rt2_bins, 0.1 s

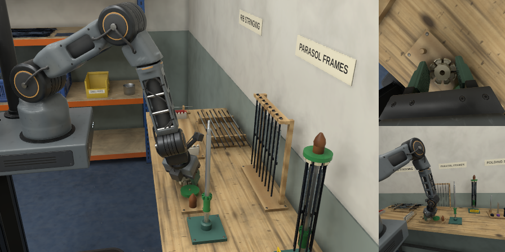R 471 -88 32, 30 40 -87, 79 -61 0, 50. Camera 296 -1070 654, 17 90 -41, 98 -18 0

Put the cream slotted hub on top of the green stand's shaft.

0 128 128 128 128 128 128 149
